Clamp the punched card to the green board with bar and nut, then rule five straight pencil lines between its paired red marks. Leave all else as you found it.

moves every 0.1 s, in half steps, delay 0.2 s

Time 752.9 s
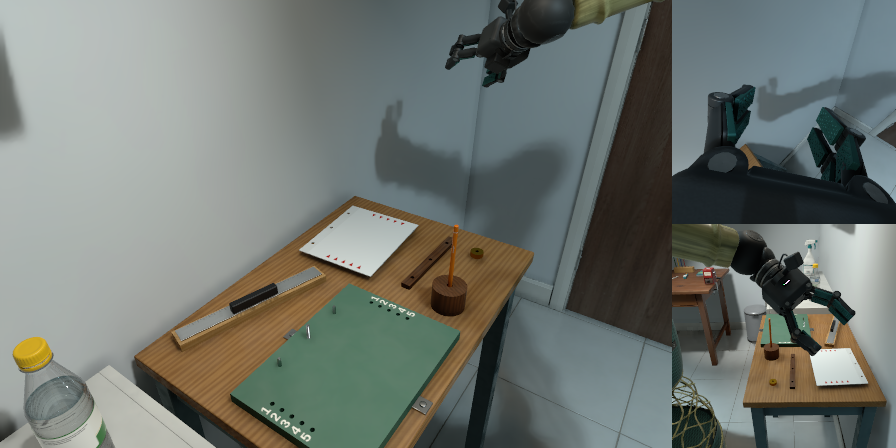C532 R567568513470553579589546503080e699504454

R411504521501470517500e458498499
R413506515500470515500e454500501
R413508511499468513500e452500502
R415510506499466512500e452500502
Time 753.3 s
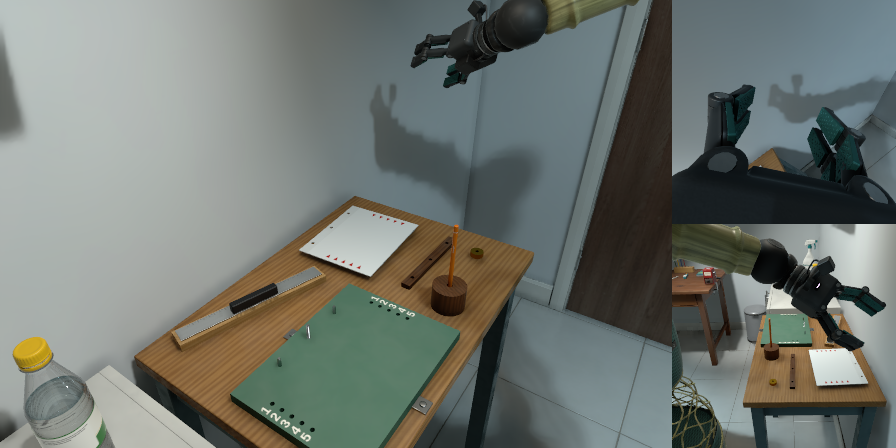C532 R548569518449547572580556520080e690502454

R418512498498466510500e451502503
R422518493497464508500e451504503
R426522487496462506500e448506502
R433528482495462502500e448508502
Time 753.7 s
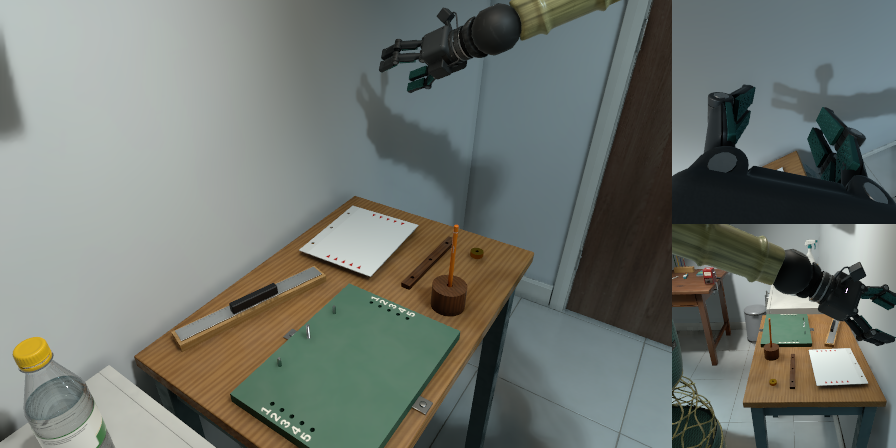C532 R530571519430544557569562537080e678502454

R439530477493462499500e449508503
R448536473492462497500e449510503
R456540470490462493500e448512502
R463542466490462492500
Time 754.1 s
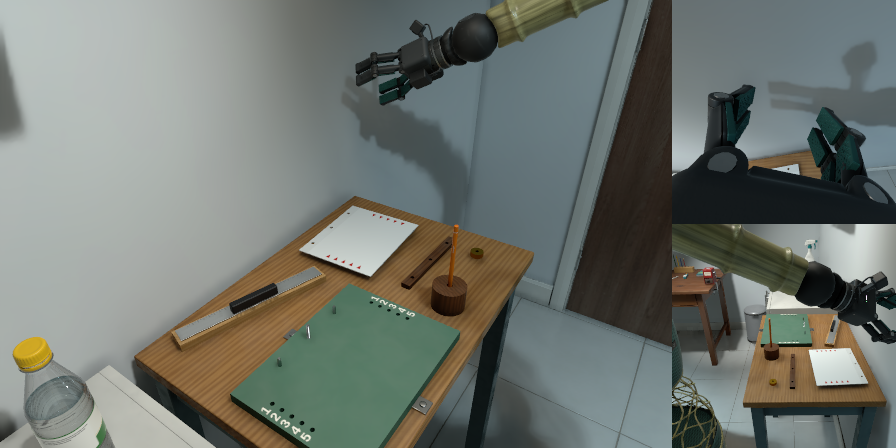C532 R516577515418546533557564552080e666503453

R473546464490464487500
R482546464489466485500e447512495
R488548464488468483500e449514499
R496548467487470482500e451514498
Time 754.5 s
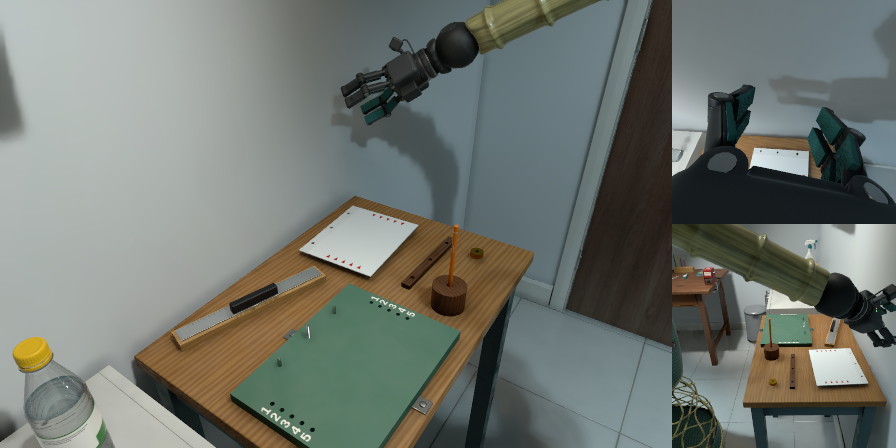C532 R509587508416554507546564561080e655505453

R503546468488470479500e450514496
R510544469487472477500
R515542471487474477500
R517538475490476478500
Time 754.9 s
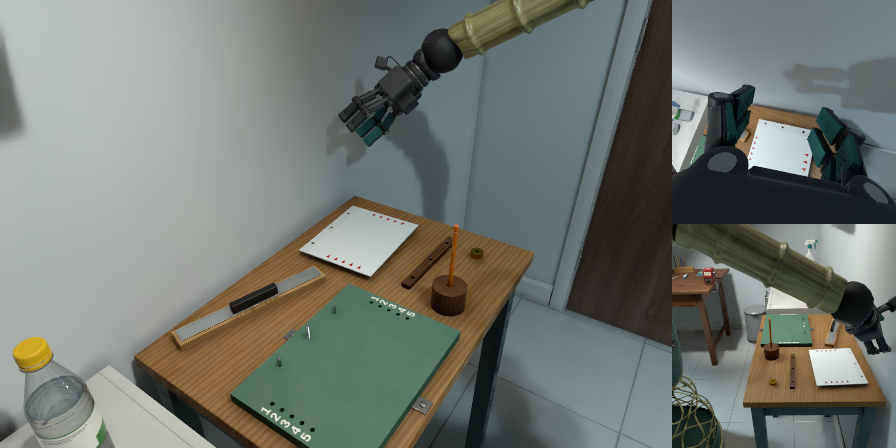C532 R509597501426565484542564565080e644508452

R521536478490480478500
R522532477490482478500
R522528481490484478500
R524524485492484477500
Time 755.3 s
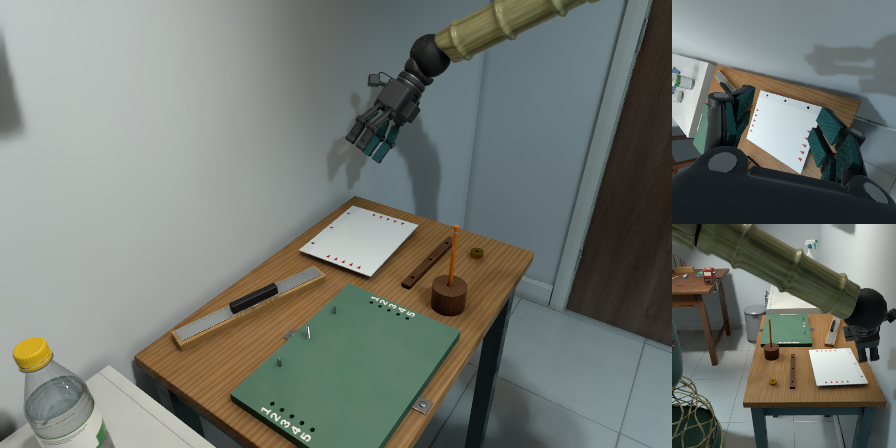C532 R513606495441574467541562567080e635511451

R522518486494486481500
R521516488494488483500
R518514492495490485500
R515510493494492487500
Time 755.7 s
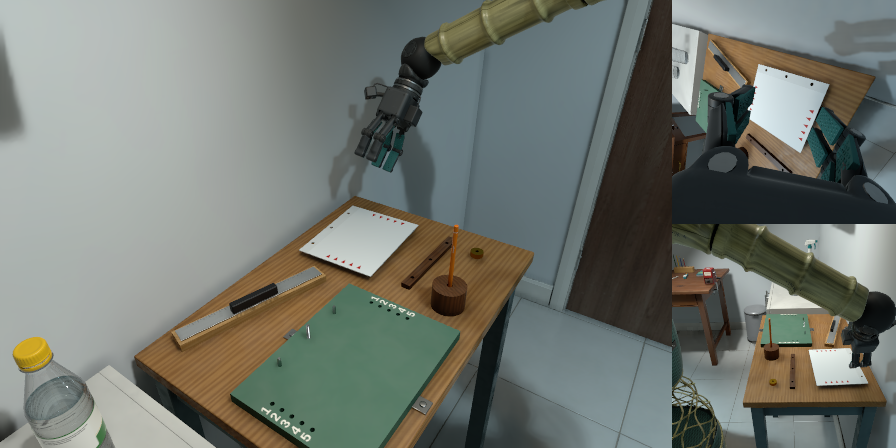C532 R518611492457580457543560568080e629514450

R512506492496494491500
R509504496499496492500
R505504498
hold
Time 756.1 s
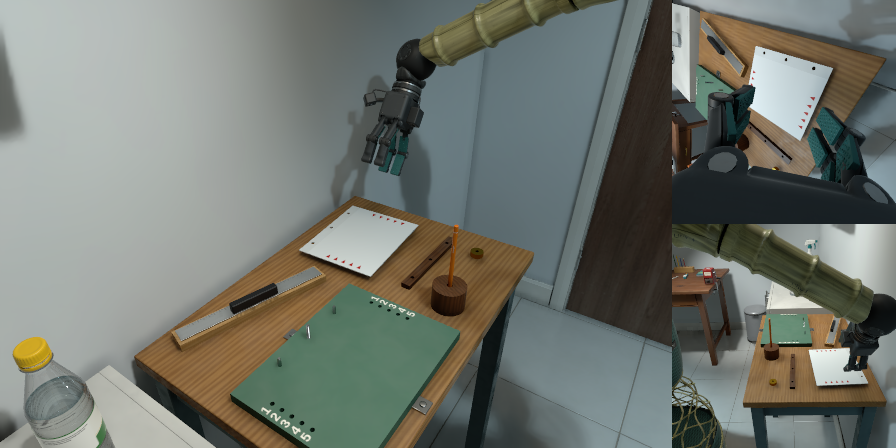C532 R521613491466581453545558568080e626516450

hold
hold
hold
R492518506499500498486
R483540512499500498463
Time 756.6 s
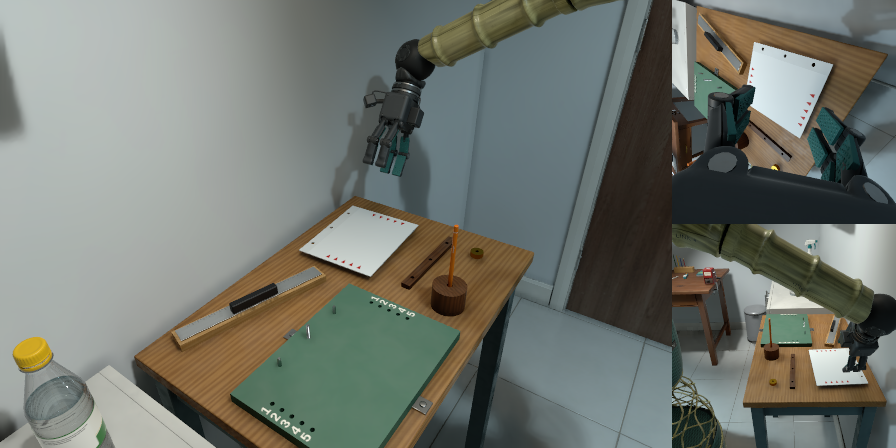C532 R522613491468582453545557568080e625516449

R475564518
R472570521500500500461
R473566519
R480558514
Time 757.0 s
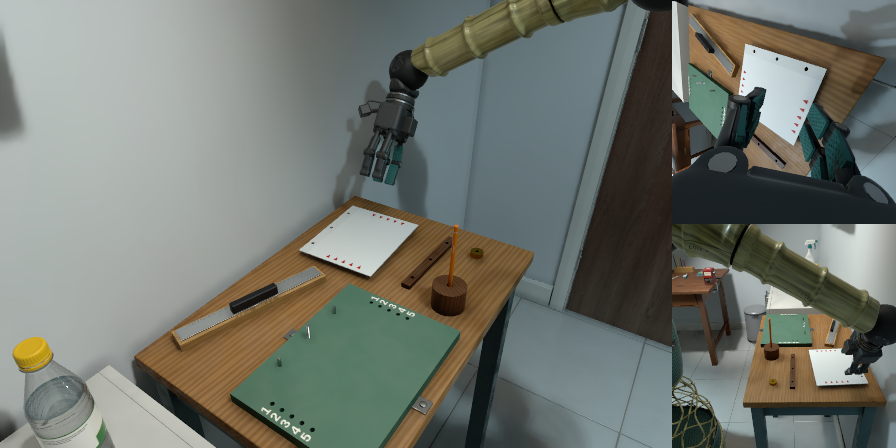C532 R518621493469582452546557568045e620522452

R490546507
R496534502
R500518500
hold
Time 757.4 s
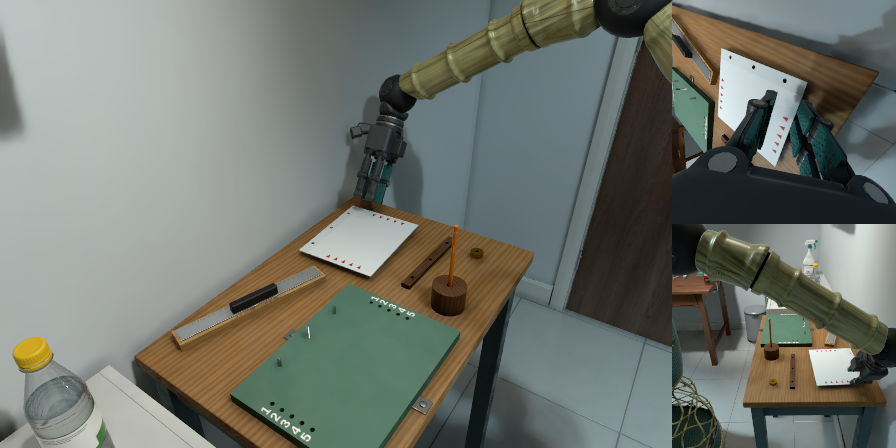C532 R514634497469582452546557568030e614531457

R500500500
hold
R499500498
hold
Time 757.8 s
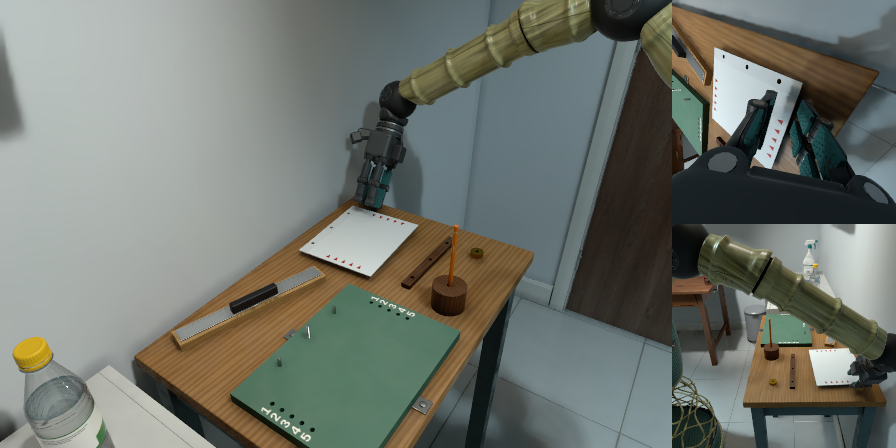C532 R514636497469582452546557568030e614532457

hold
hold
hold
R499500498
R497502497501500502500
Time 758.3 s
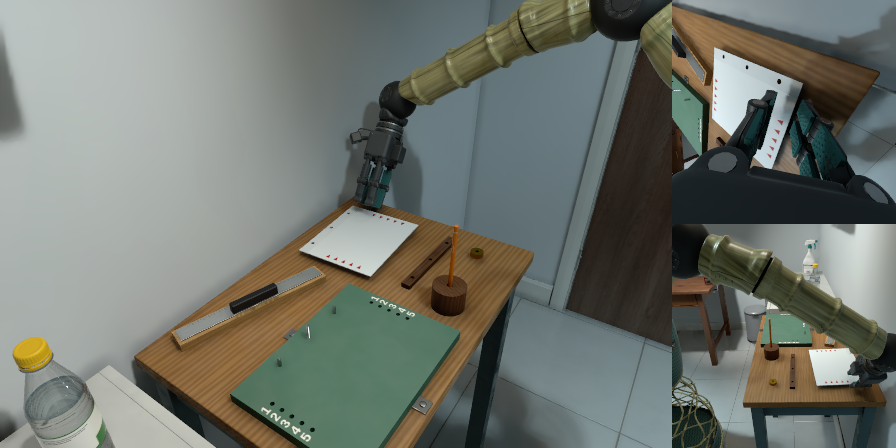C532 R514636497469582452546557568030e614532457

R497506497
R499510498
R500512500
R500510500
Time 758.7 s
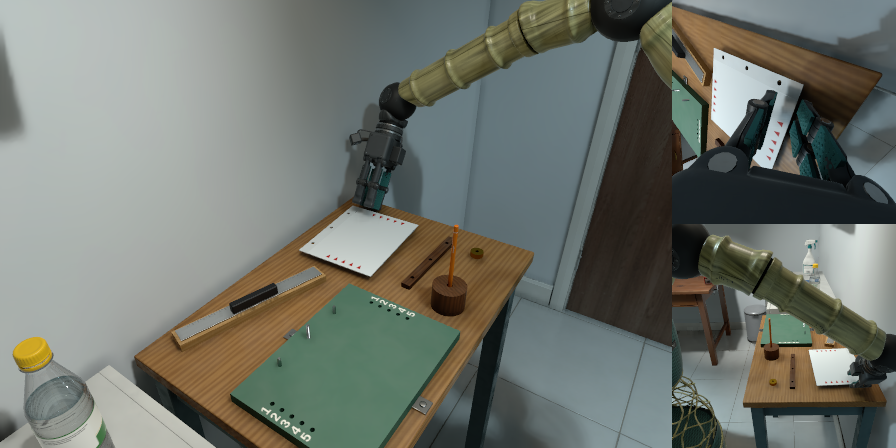C532 R514637496468582452545557568030e613532457

R500508500
R500508500
R500508500
R500506500
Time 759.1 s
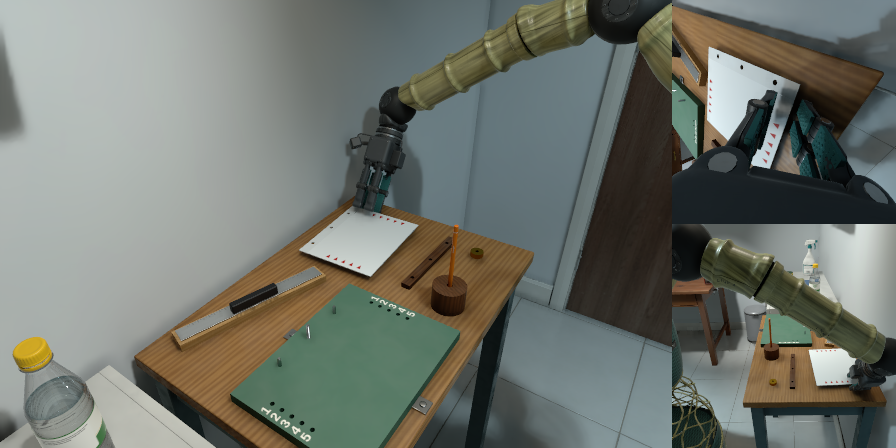C532 R514640496468582452545557568030e613533458

R500500500
hold
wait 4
R497500493
R494498487
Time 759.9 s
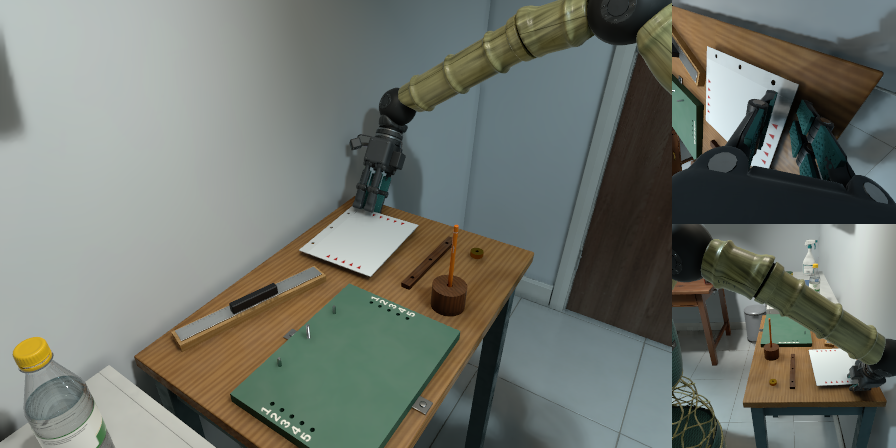C532 R514640496468582452545557568030e613533458

R492500486
R492500488
hold
hold
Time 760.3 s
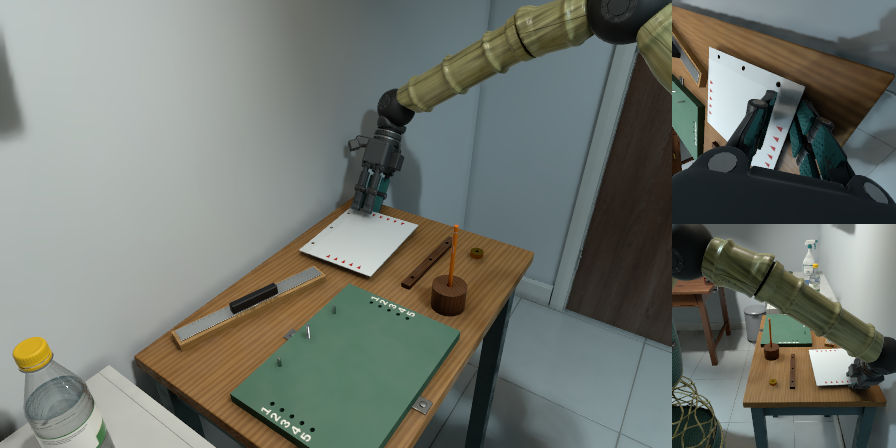C532 R512640494468582453545557568030e612533457

R499500498500500500470
hold
hold
R500498500
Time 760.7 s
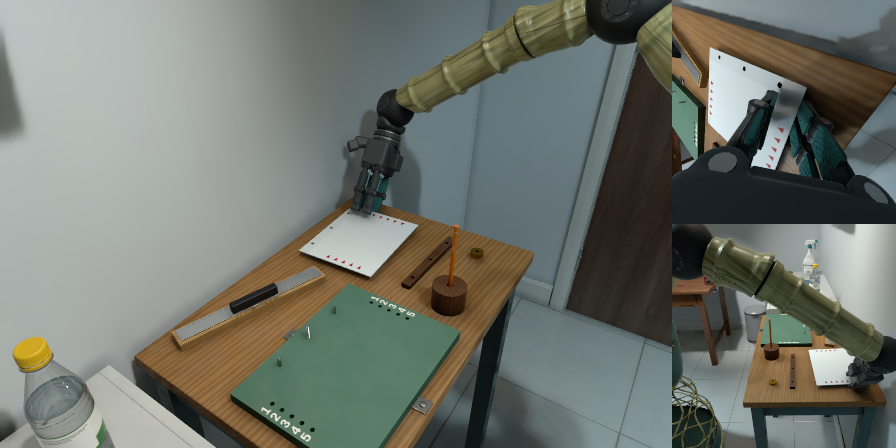C532 R512640494468582452545557568022e612533457

R500500500498500501500
R500498500495500502500
R501494502490500507500
R501490502486500508500
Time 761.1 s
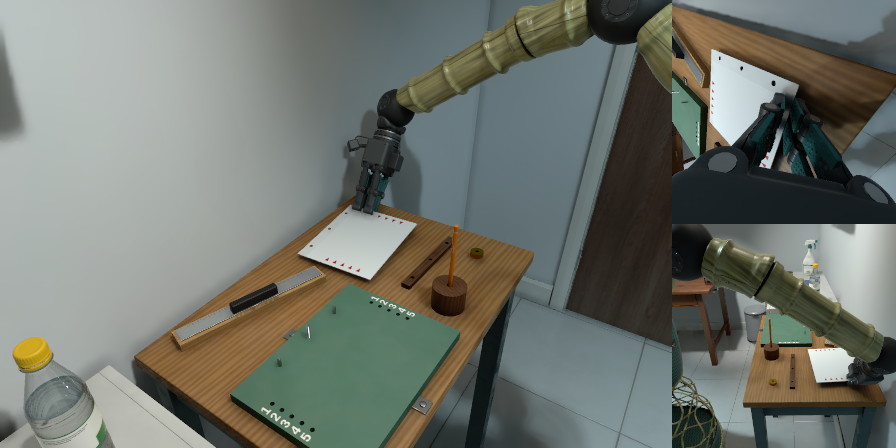C532 R512640494467581451544559567010e612533458

R501490502484500509500
R500490500486500508500
R501490502486502508500
R500488500484502509500
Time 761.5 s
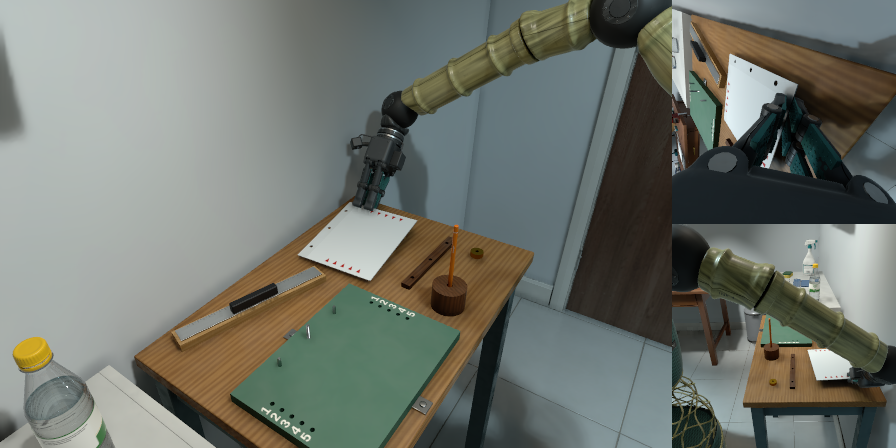C532 R512638494462572442540569560007e617536463

R503490501484500509500
R501490502485500511500
R500490500485500511500
R500488500485500511500
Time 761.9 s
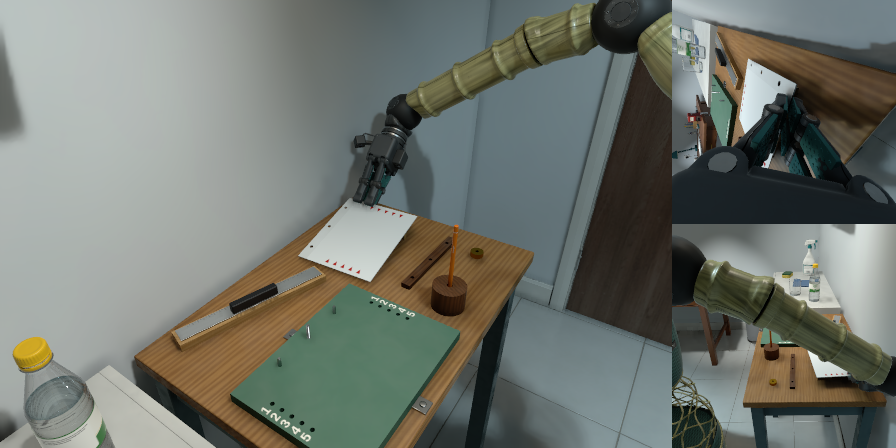C532 R512635494457562435534578552005e621540470

R500486500485500511500
R500484500485500511500
R499484498485500511500
R498480495481500511500
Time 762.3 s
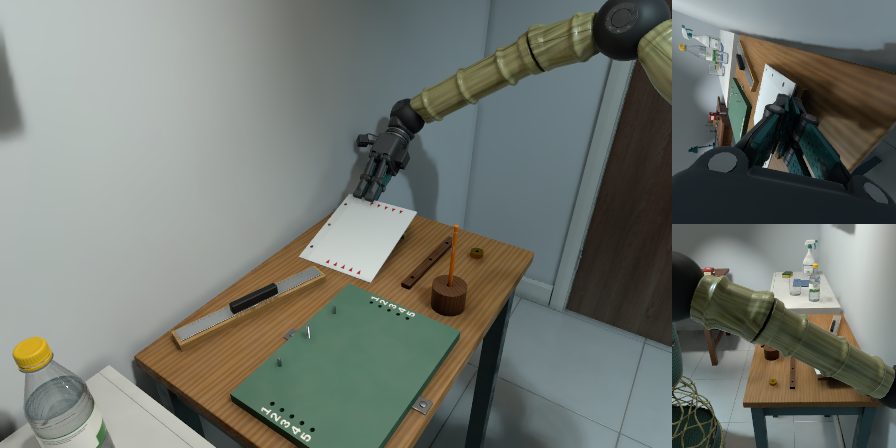C532 R512633494452551428528586542003e625544475

R497476493480500514500
R497476493480500514500
R493474490480500514500
R492476482482500513500
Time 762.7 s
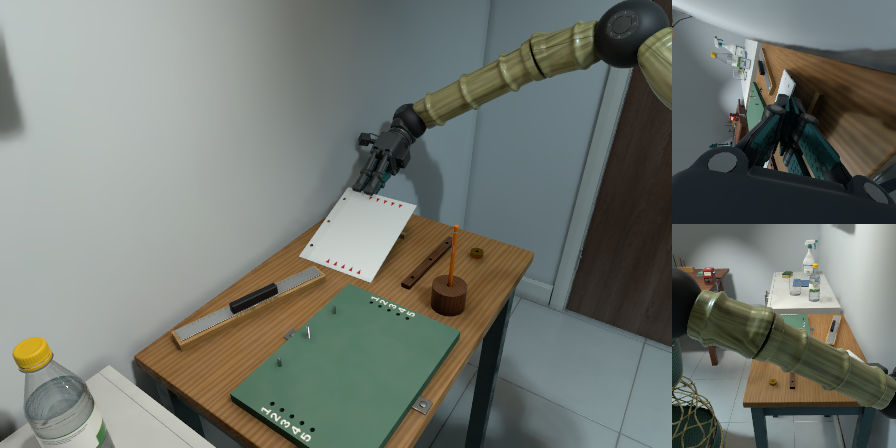C532 R512628493448536422519593530002e629549480

R489478472483502510500
R487482457486502508500
R482486440490502507500
R475492419494502505500
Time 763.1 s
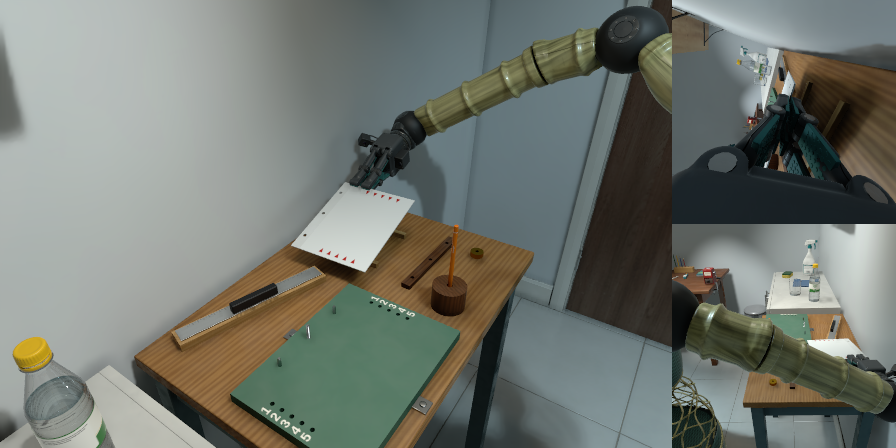C532 R510623489445521419512598517001e632552483

R471494406
R471496401498502501500
R471496401498504501500
R478500402
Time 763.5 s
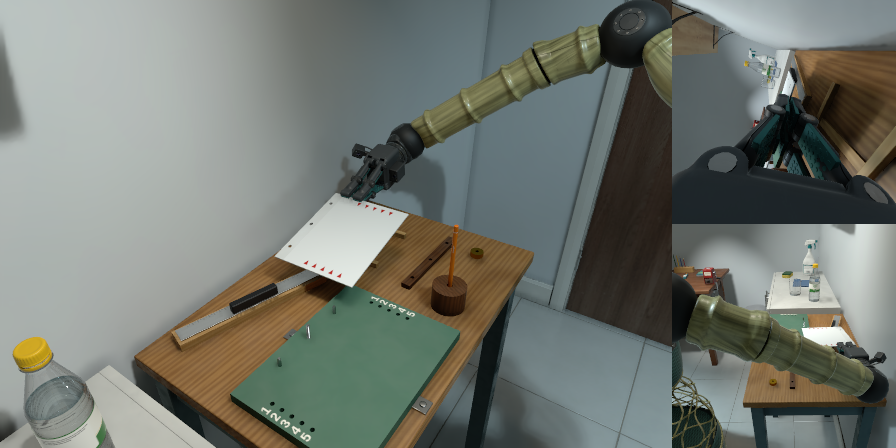C532 R504622471444516419509599513001e632549482

R482500403498502501500
R491502407
R499504410
R510506414
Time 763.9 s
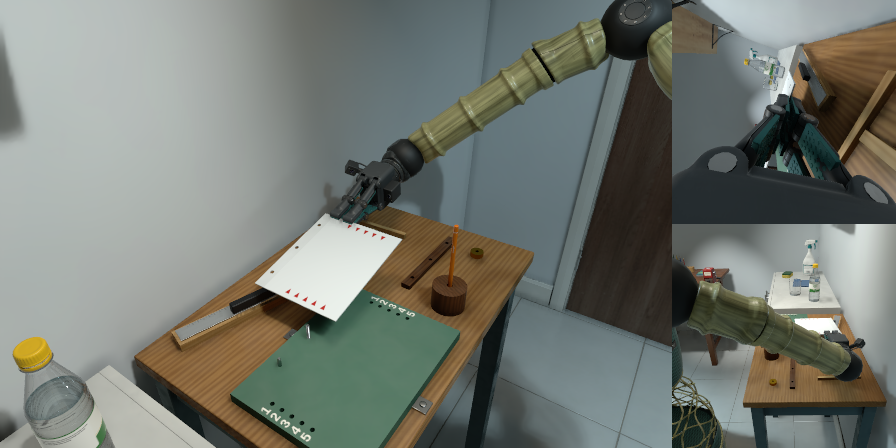C532 R500622450442514420508599512001e630545478

R517506416498500501500
R521506416
R521508416
R521508416
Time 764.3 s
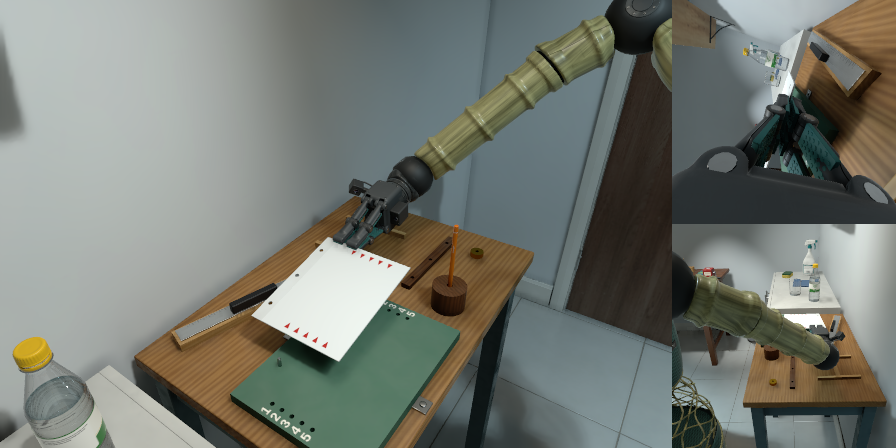C532 R502623431441514420508599511001e630542476

R520510423
R513516450
R505522478
R502516495
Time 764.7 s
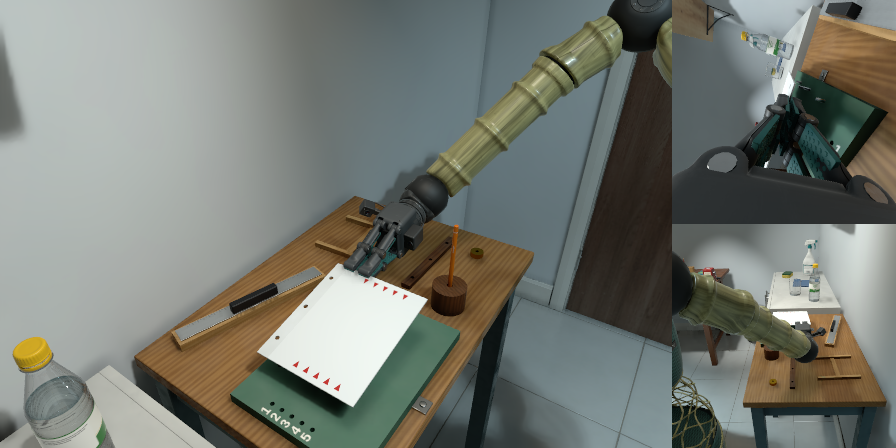C532 R506625414441514420508599511001e631541476

hold
hold
hold
hold
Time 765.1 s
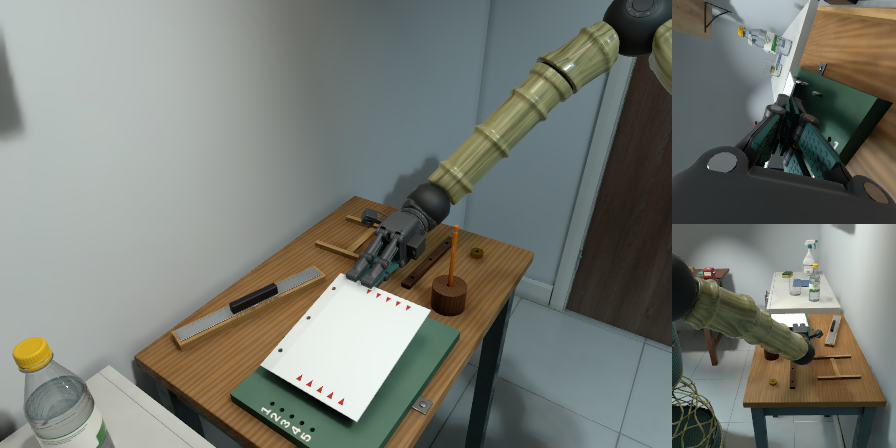C532 R507628413442514420508599511001e630543477

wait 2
R498504496500502500500
R497510493
R498512495
R499512498
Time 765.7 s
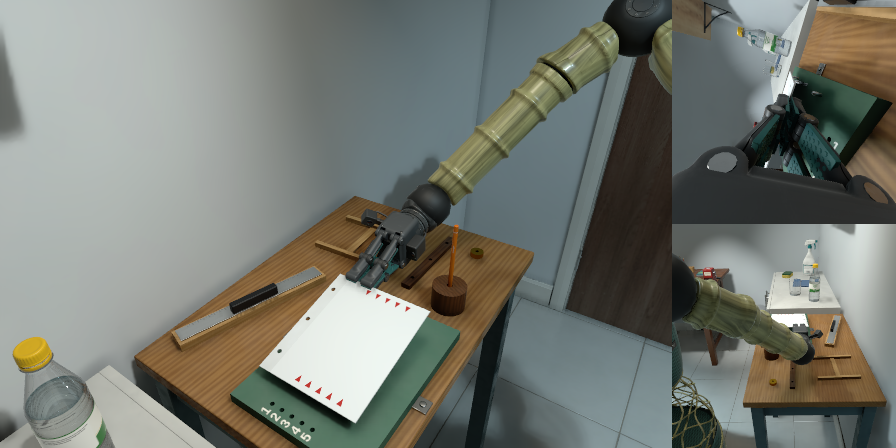C532 R506629412441514420508599511001e630543477

R502510499
R500506500
R501504502
R501502502
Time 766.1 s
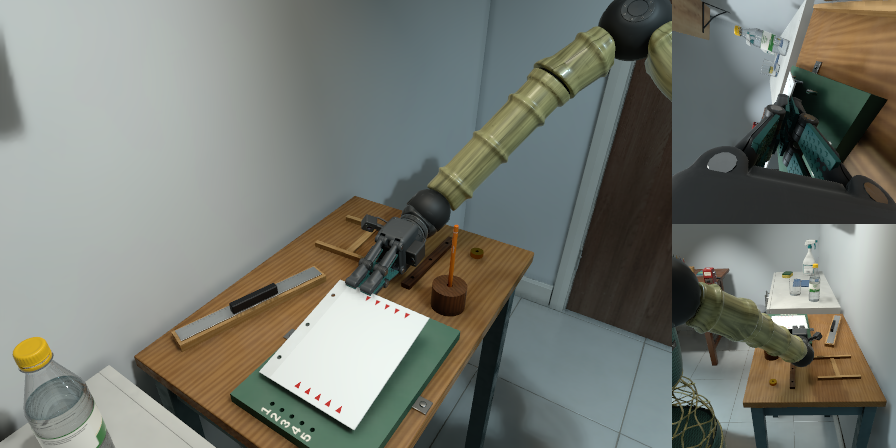C532 R506631412441514421508599511001e629545478

R498502501
hold
R498502496
R500500496
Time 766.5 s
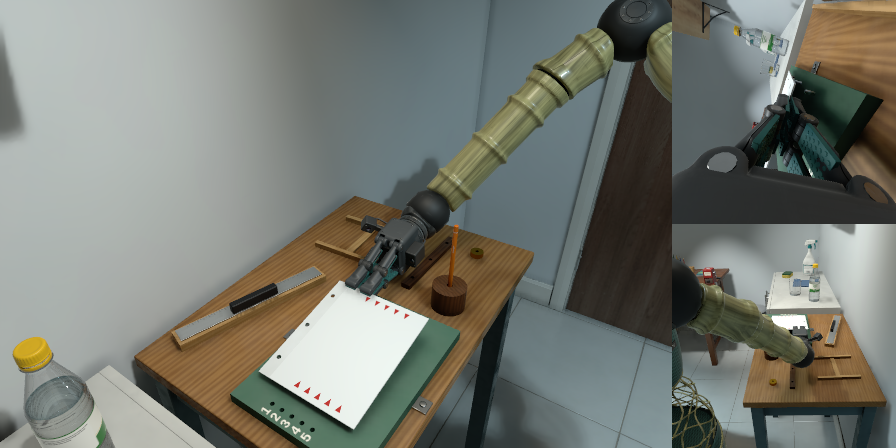C532 R506632412441514420508599511001e628546478

R503500497
R504502498
R503502501
R501502502
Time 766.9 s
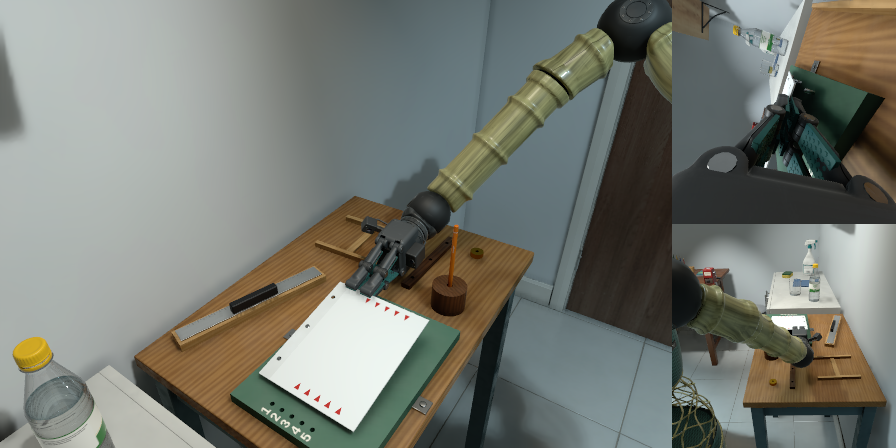C532 R506632411441514421508599511001e628546478

R499504503
R498504501
R499506498
hold
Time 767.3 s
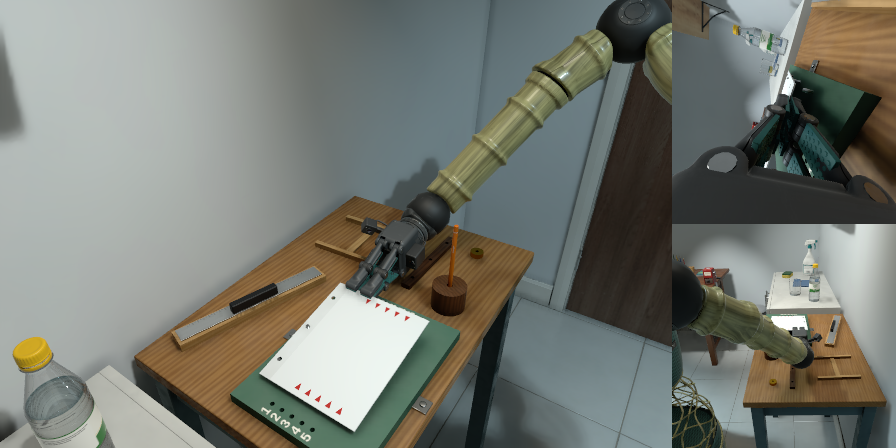C532 R506633412441513420508599511001e628546478

R500502500
hold
hold
hold
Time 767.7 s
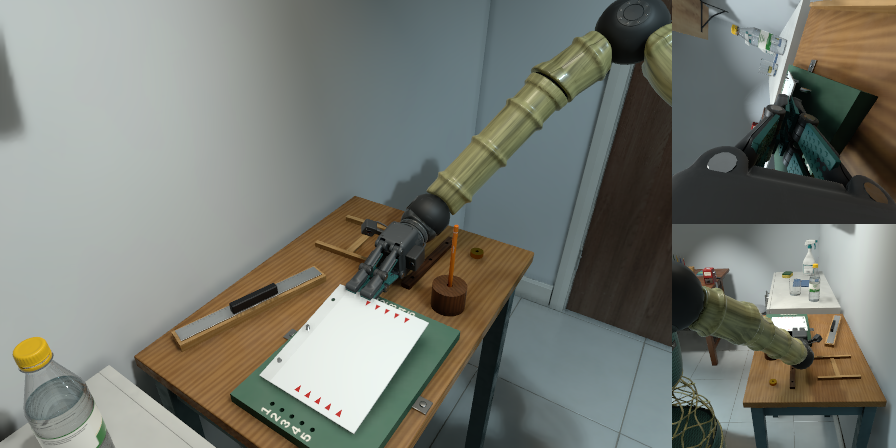C532 R506633412441514420508599511001e628547478

hold
hold
hold
R500500500500500500518
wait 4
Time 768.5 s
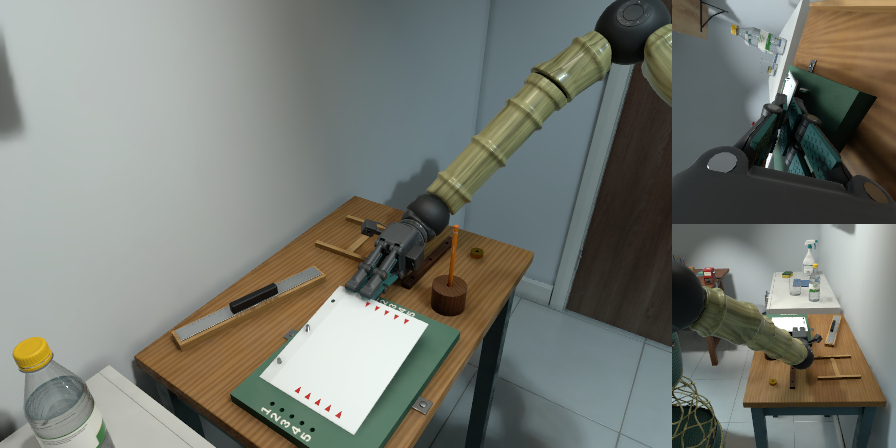C532 R506634412441514421508599511016e628547478

hold
R504498505
R511496515
R516494521
R519488522
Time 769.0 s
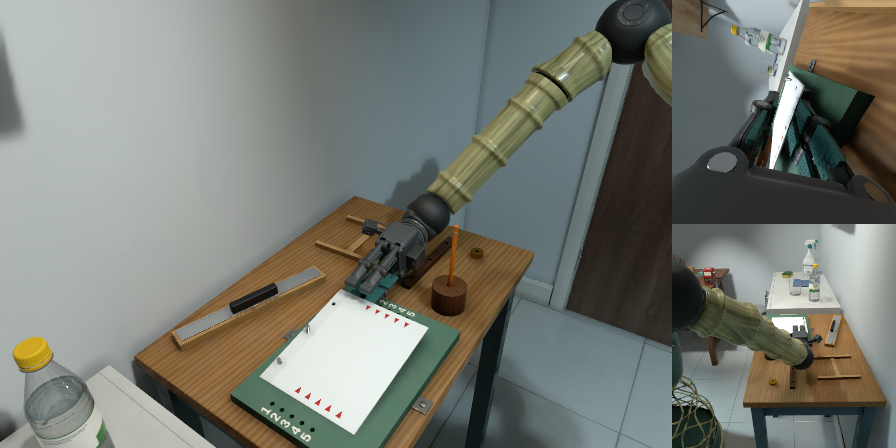C532 R507633413441514421508599511024e628547478

R519476522500500500506
R518460525
R520460524510498502500
R521474521528496505500
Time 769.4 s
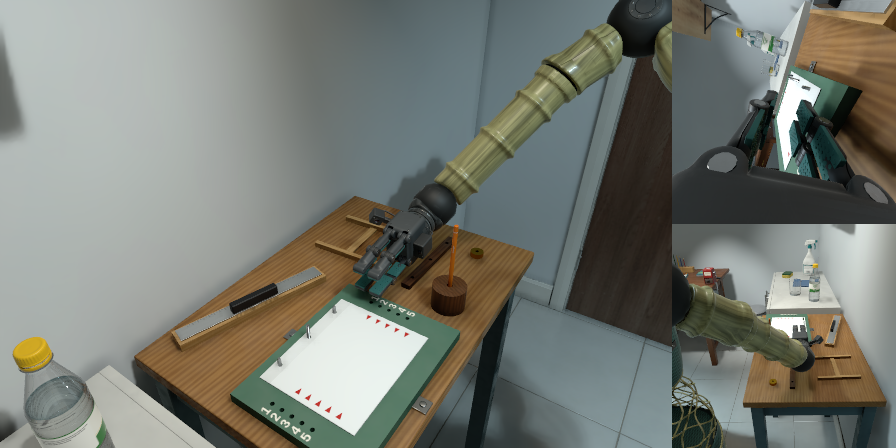C532 R511630418441514421508599511030e633544479

R522486521545492506500
R524490520554488508500
R524490520559484509500
R524490520560480506500
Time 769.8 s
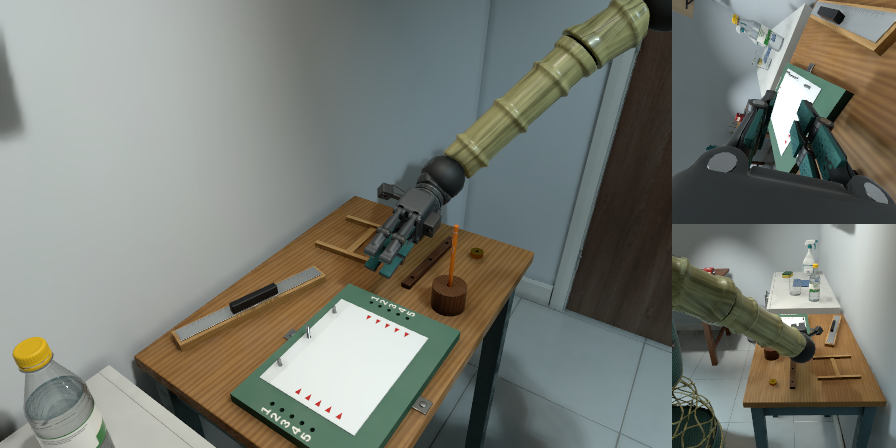C532 R516625423443530423503594534030e639532474

R525492522560476506500
R525492522557474505500
R526494523554472502500
R526494523555468499500
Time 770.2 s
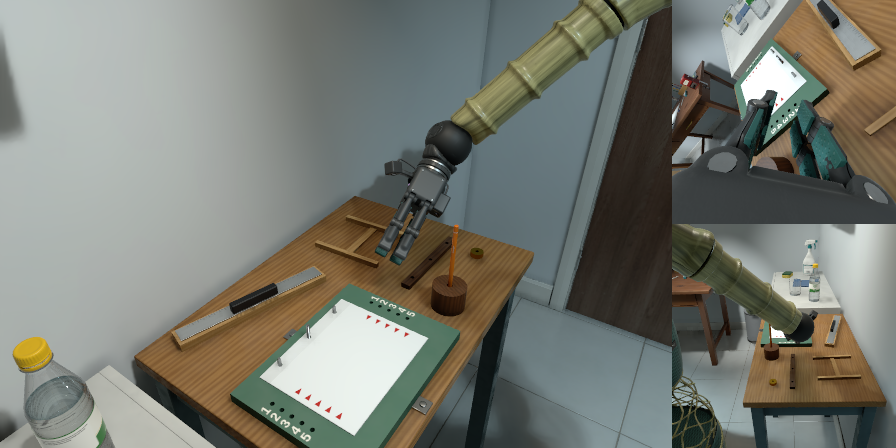C532 R521623428451558435490571570030e641514458

R526496523554466498500
R526496523551464497500
R526498523550462495500
R526498523549460491500
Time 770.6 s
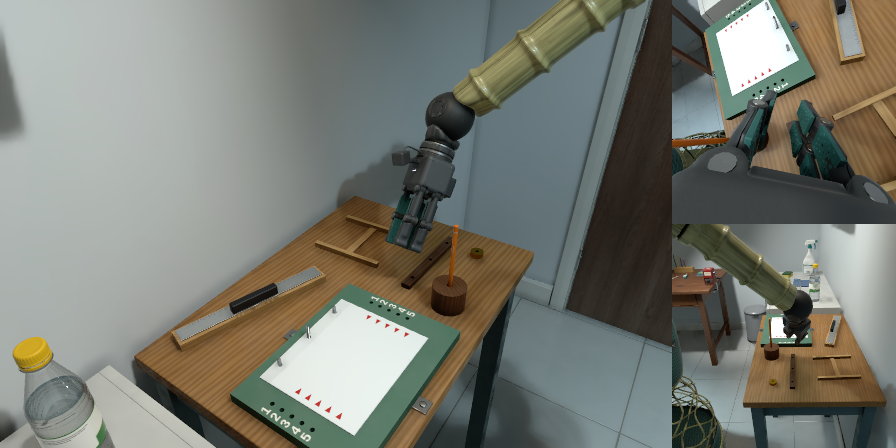C532 R527622433464580452470539587030e638501439

R527498521545458488500
R528502523544456487500
R526506523541456484500
R524508520537458481500
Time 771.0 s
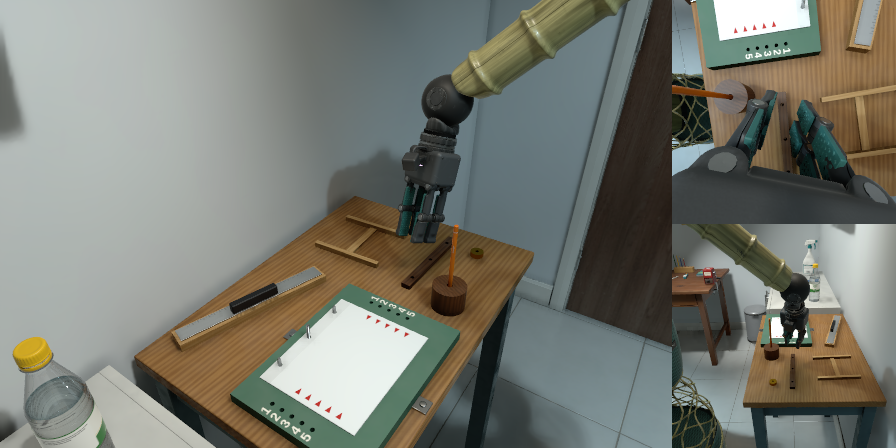C532 R533621439480595474446512583030e633494419

R522510519531464482500
R520510515522472486500
R514508511513482490500
R506504504506490495500
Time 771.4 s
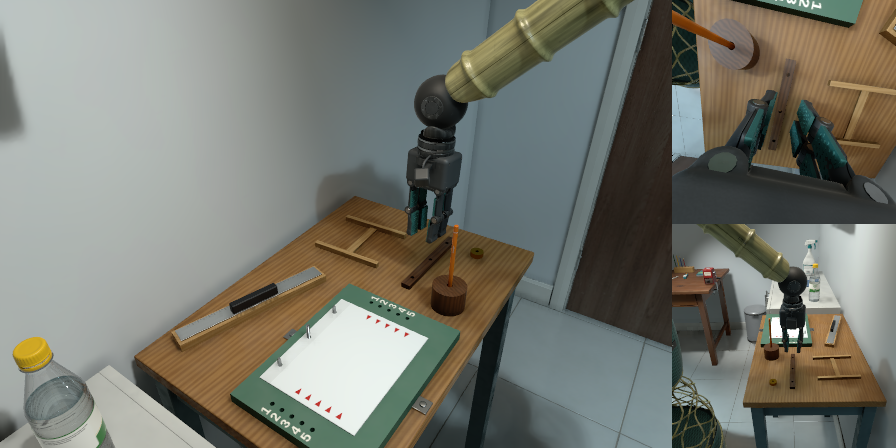C532 R538623443497600496425500566030e626493403

hold
hold
R500500500
hold
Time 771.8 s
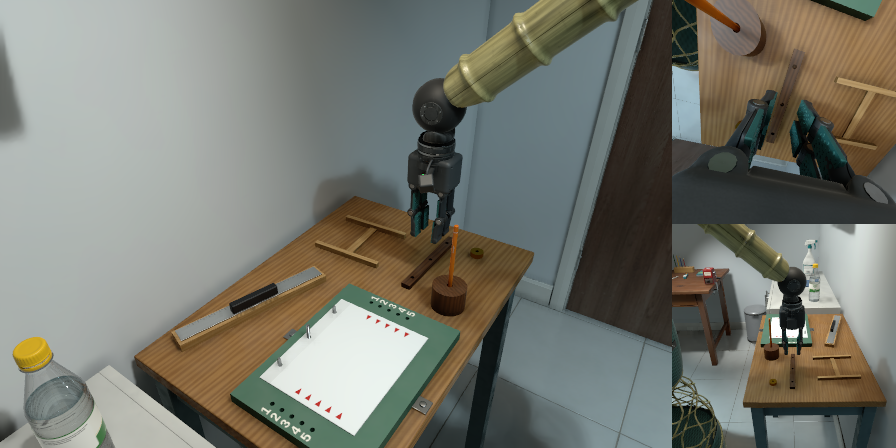C532 R539623444500600500421500561030e624493400

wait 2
R500528500500502500500
R501556502
R502570504
R501568502e468524521
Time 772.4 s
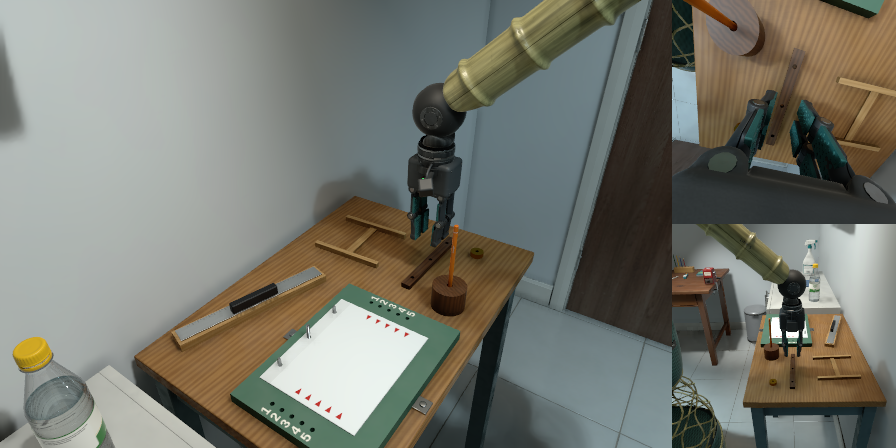C532 R540627444500600500421500562030e623494400

R502558499e473522519
R500544500e479516512
R502524499e487508506
Re496502502
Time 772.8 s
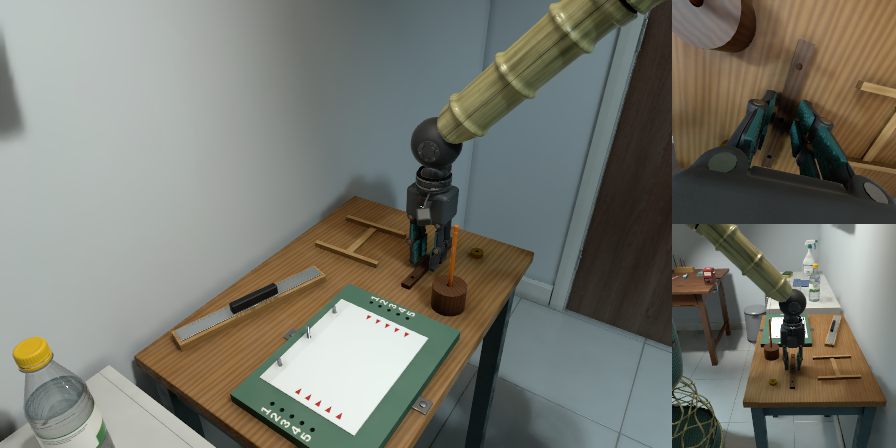C532 R540641445500600500421500562030e616499404

hold
hold
R500500500500502500470
hold
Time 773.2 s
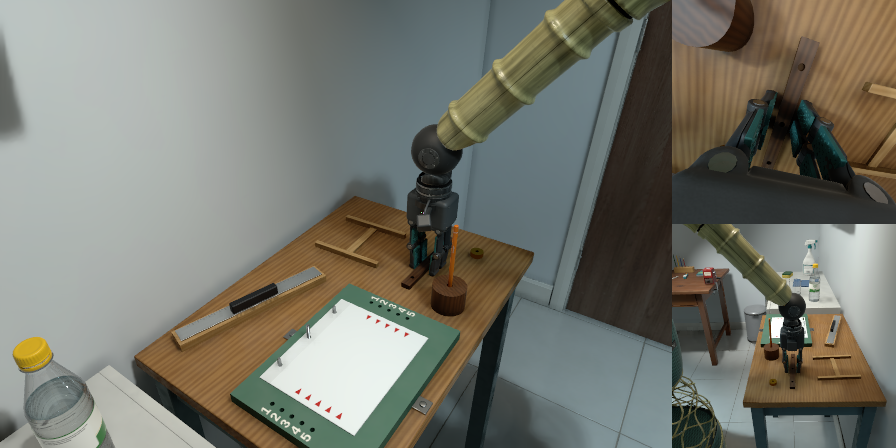C532 R540643445500600500421500562030e614500405

hold
hold
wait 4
R500486500
R500472500
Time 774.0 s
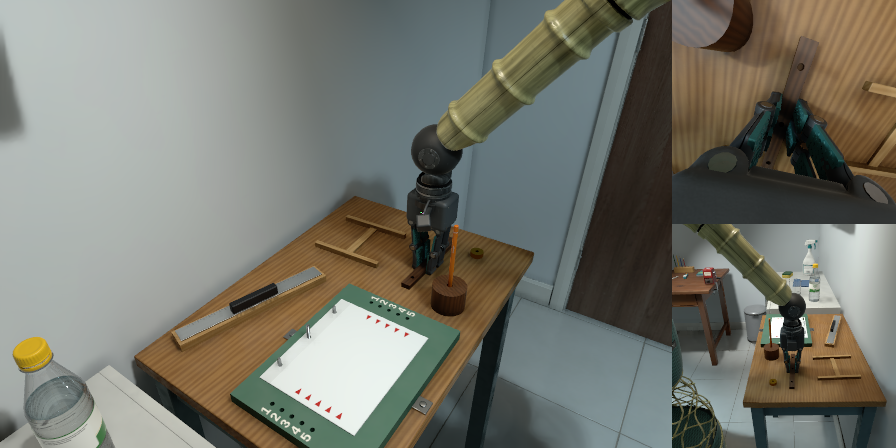C532 R540643445500600500422500562018e614500405

R499462498
R497460497500494500500
R485454487500472500500e525486506
R471452474500448500500e527490521
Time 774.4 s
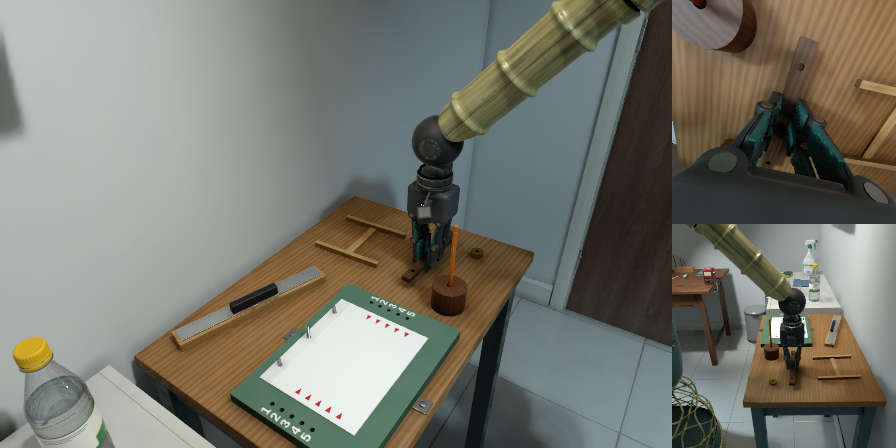C532 R540638445500600500422500562018e616498403

R463458466500430500500e521496532
R457466462500420500500e516502541
R453472460500416500500e511508548
R452476458500416500500
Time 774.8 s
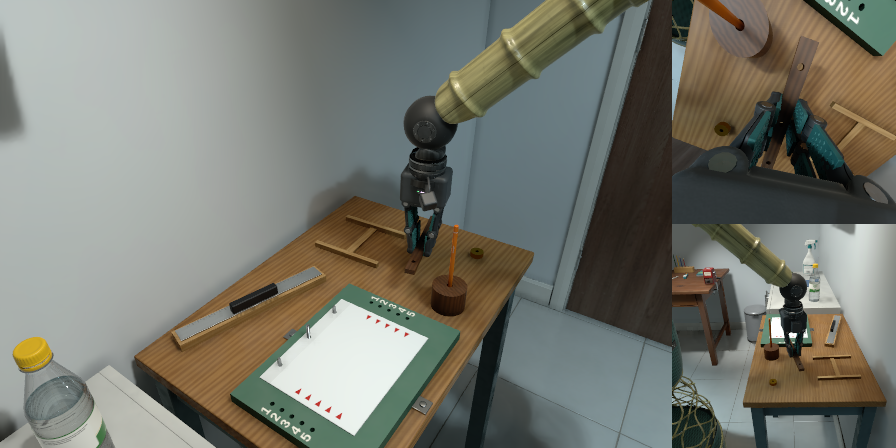C532 R534628440500600500405500532018e622496406

R449480455498416501500
R448484453497416499500
R448488453498416501500
R447492451498416501500
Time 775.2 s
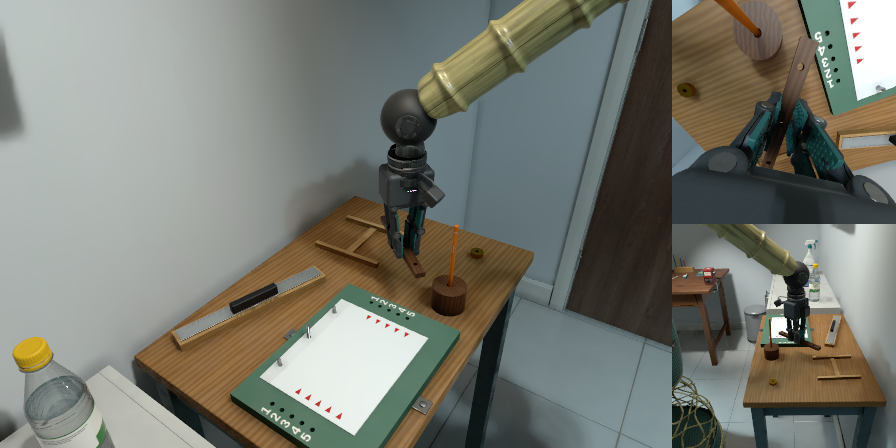C532 R524623431500600500405500470018e622499416

R446494450500416500500e471538544
R445496452500416500500e468542541
R445500452498416501500
R447504451498414501500
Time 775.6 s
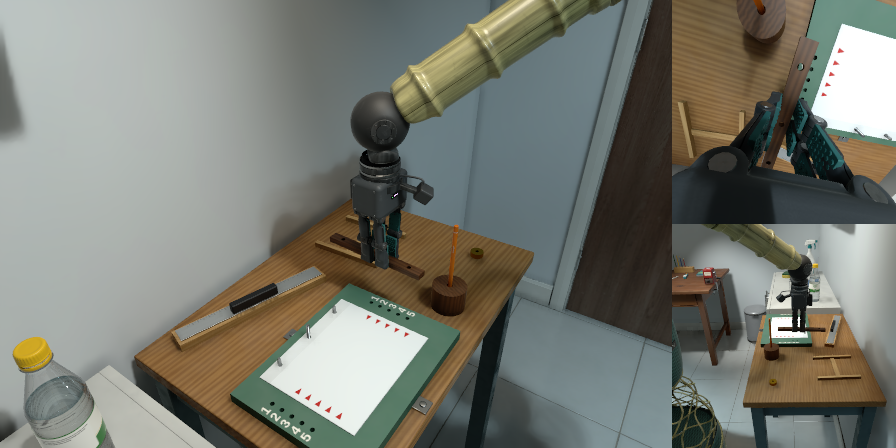C532 R512620420501600500442501419018e617505425

R447508451498414501500
R448510453499416503500
R452514456499416503500e456554524
R454516457498418501500e455556522
